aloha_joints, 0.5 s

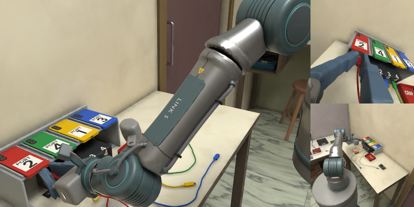R joints -73 79 55 -91 61 -58, 474 693 116, 94 8 -33, 14 -98 14, 11. Torso joints 305. Camera -64 947 526, 61 -67 -41, -74 -67 -1
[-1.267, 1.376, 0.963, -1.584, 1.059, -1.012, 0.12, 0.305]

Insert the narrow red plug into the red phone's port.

[-1.253, 1.413, 0.875, -1.547, 1.067, -1.060, 0.08, 0.305]
